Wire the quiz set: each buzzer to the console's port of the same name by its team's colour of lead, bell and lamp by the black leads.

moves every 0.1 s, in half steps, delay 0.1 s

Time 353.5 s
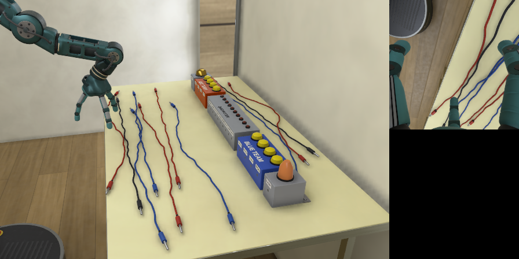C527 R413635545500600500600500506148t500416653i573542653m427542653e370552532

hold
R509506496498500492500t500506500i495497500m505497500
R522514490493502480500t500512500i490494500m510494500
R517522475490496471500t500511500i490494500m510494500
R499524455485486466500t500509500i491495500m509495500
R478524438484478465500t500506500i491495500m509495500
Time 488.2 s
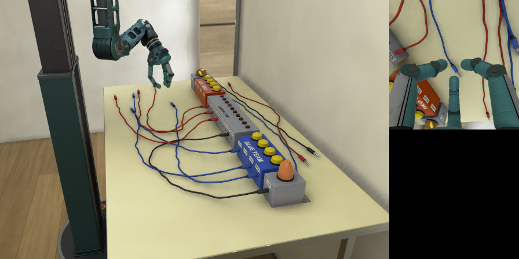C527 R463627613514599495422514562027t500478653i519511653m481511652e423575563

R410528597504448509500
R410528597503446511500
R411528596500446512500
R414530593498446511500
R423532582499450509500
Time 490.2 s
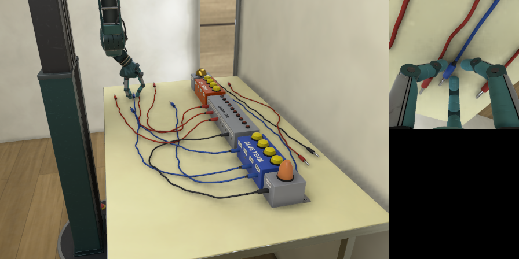C527 R423655653500600500402500481027t500478653i519511653m481511652e421574590

hold
hold
Rt500505500i496497500m504498500
hold
Rt500505500i496497500m504498500
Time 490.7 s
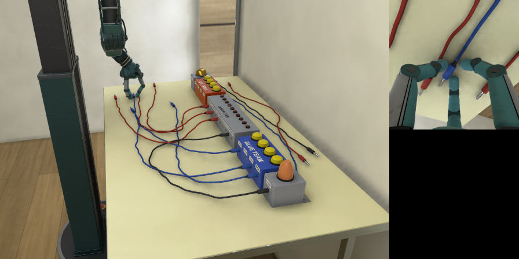C527 R423655653500600500402500481023t500480653i517510653m483510652e421574590

Rt500505500i495497500m504498500
Rt500501500i495497500m504497500
Ri495497500m501500500
Rt500499499i497498499
Rt500514494i487492492m515491492
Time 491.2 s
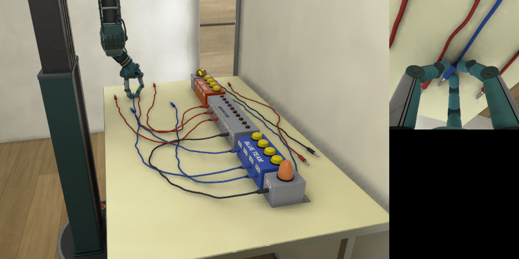C527 R423655653500600500402500481016t500483653i512507653m485509653e421574590

Rt500524487i475486481m528484481
Rt500524487i475485480m527485481
R500500500i476486482
Rm522488484
hold
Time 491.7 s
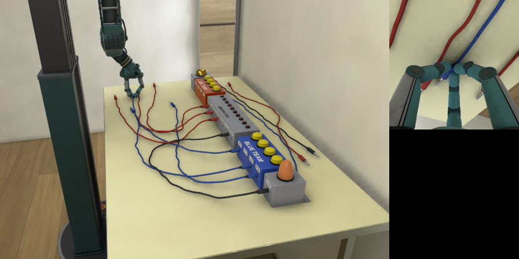C527 R423655653500600500402500481006t500484652i508504650m491505650e421574590

hold
R502484497499504502500
R508464491497510501500
R522446476497518501500
R535440456497526501500
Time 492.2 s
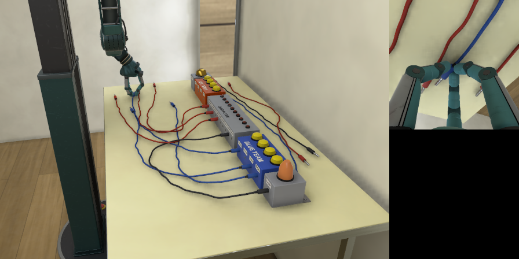C527 R424651652500600499401500486006t500484652i507504650m491505650e422575587

R554444432497534501500t500524486i477487481m523487482
R570452414497538498500t500527484i474485478m526485479
R579466403497538498500t500530481i472484474m528484475
R579478398496538500500t500531480i470483473m529483473
R579488398497536501500t500532480
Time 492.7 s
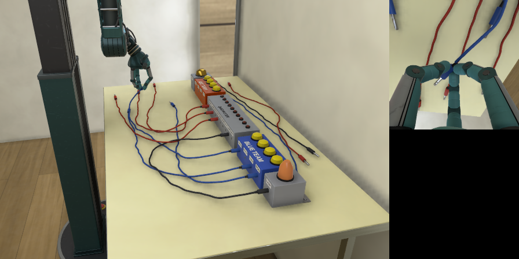C527 R438639635499600498401500514005t500484653i507504650m492504650e425576573

R579492398498534499500
R577496397497534498500
R577500397497534498500
R577502397498532499500
R580504396499532497500
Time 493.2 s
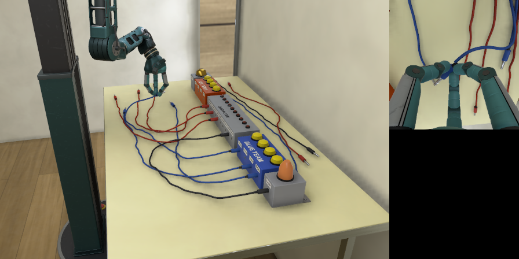C527 R460637605497600497412499547005t500484653i506504650m492504650e416574556

R578506395498532496500
R577506397498532496500
R577508397497530498500
R580510396498530499500
R581512395499532497500
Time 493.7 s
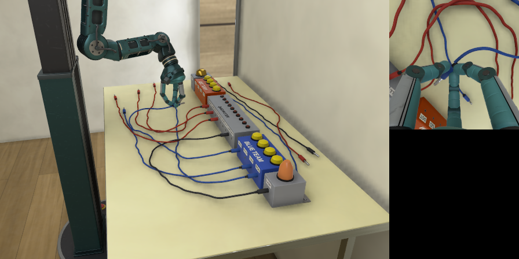C527 R480638578497600497428499570005t500484653i506504650m492504650e411574566

R583512396498532496500
R582516397498530496500
R580518401500530496500
R572520415500528496500
R562522430501524494500
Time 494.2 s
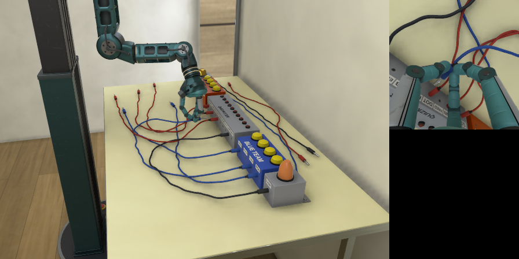C527 R500642552498600499451499587005t500484653i506504650m492504650e429576572

R551526453501518494500
R537528473501514494500
R521518489
hold
hold
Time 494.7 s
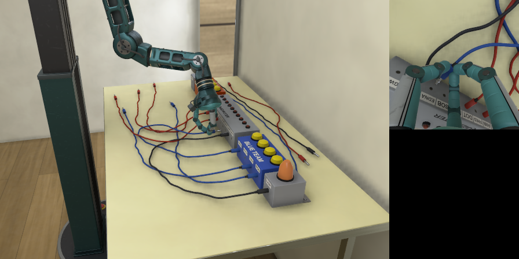C527 R510648543502600501462500593005t500484653i506504650m492504650e439575570

hold
R506500501498498499500
R514500504498496499500
R516500505
R514500504
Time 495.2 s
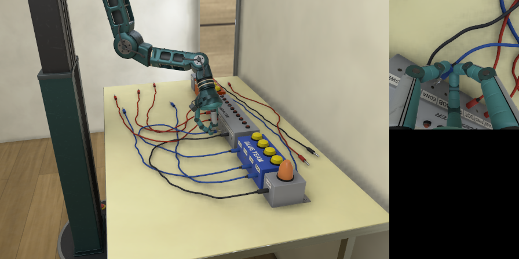C527 R512648544502600500461501592005t500484653i506504650m492504650e440575570

R516500505
R516500505
hold
hold
hold
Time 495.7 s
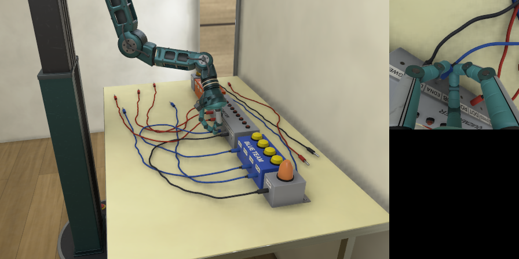C527 R515648544502600500461501592005t500483653i506503650m493504650e443574570

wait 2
R506500501502500489500
R511498502506500478500
R513498501507500472500t500530482i474485477m525485478
R520496502507500469500t500531481i473484476m526484476
R526494504506500471500t500533479i472484474m528483474
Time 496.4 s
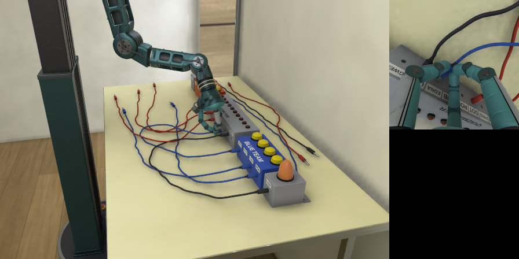C527 R515648545515599504461503592005t500483653i506503650m493504650e436575570

R535490504506500474500m528483474
R539490505505500480500i473484475m528483474
R541488506503500483500i472484474
R550486506502500485500
R554486507
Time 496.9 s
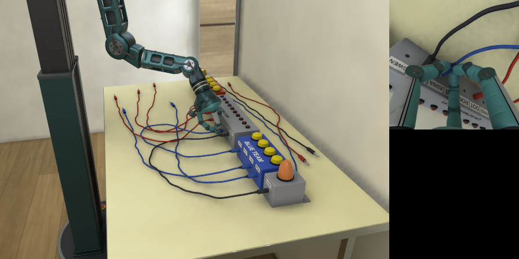C527 R517648545528596507461505592005t500483653i506503649m493504650e433576570

R556486508501500491500
R556488508500500496500
R554490507500500496500
R550492506
R527498505
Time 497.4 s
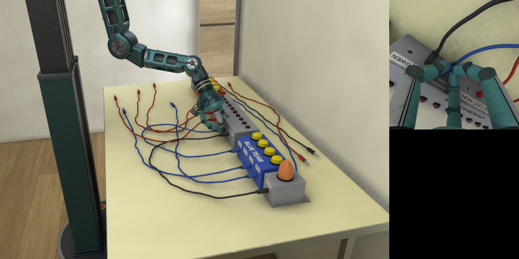C527 R520647546526596506461505592005t500483653i506504650m493504650e436575570

R521500503501500494500
R513500501
R507502500
hold
hold
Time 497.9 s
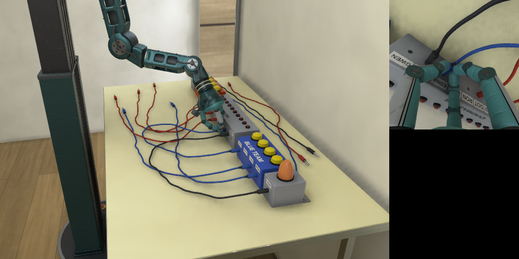C527 R519648546527596506461505592005t500483653i506504650m493504650e434575570

R503500502t500525486i477487482m522487482
R499500502500500500500t500509496i492495495m508495495
R497500501t500499500i501500500m499500500
R496500500t500499500i502501500m499501500
R491496499t500499500i502501500m498501500
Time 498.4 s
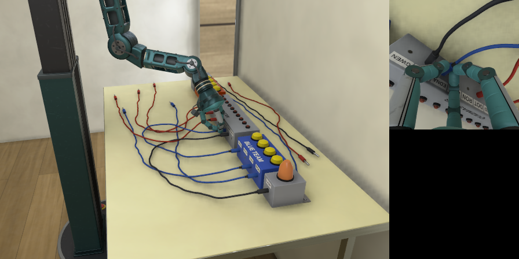C527 R519647546527596506461505592007t500481653i507504650m493504650e434576570

R486488501499500502500t500498499i503501500m498501500
R472474511494502510500t500495499i507504501m494504500
R459464527489502519500t500496499i509505501m492505501
R438462554485494526500t500499500i508505502m492504502
R422466577485482529500
